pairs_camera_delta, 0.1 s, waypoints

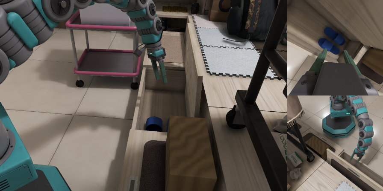R 78 -75 1023, 24 86 44, 43 32 -85, 55. Camera 853, 3 -81 -59

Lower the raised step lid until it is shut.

position x=+21 y=-53 z=-19 rotation rx=-5.7 ry=-9.7 rz=-13.7
